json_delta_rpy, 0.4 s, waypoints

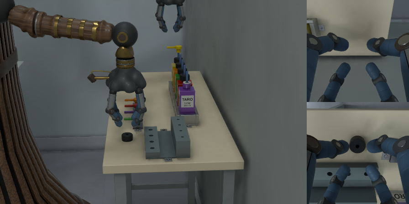R 422 -274 76, -1 0 -100, 70 71 0, 49, tips 0 -34 179, 35 0 179, 0 35 179, -35 0 179. L 618 412 247, -1 0 -100, -70 71 0, 50, tips 0 35 178, 35 0 178, 0 -35 178, -35 1 178. Base. Camera 458 -1734 656, 3 94 -34, 100 -4 -1

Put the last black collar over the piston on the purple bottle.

{"right": {"position": {"x": -0.6, "y": -0.9, "z": -54.0}, "rotation": {"roll": -0.4, "pitch": -0.8, "yaw": -0.5}, "thumb": {"thumb_x": 0.0, "thumb_y": -0.1, "thumb_z": 0.0}, "index": {"index_x": 0.3, "index_y": 0.0, "index_z": 0.2}, "middle": {"middle_x": 0.0, "middle_y": 0.1, "middle_z": 0.0}, "ring": {"ring_x": -0.1, "ring_y": 0.0, "ring_z": 0.0}}, "left": {"position": {"x": 0.0, "y": 0.1, "z": -0.1}, "grip": 0.26, "thumb": {"thumb_x": 0.0, "thumb_y": 0.5, "thumb_z": 0.2}, "index": {"index_x": 1.0, "index_y": 0.1, "index_z": 0.0}, "middle": {"middle_x": 0.1, "middle_y": -0.1, "middle_z": 0.0}, "ring": {"ring_x": -0.3, "ring_y": -0.1, "ring_z": -0.1}}, "base": {"forward": 0.0, "left": -0.1, "turn_left": 0.0}}
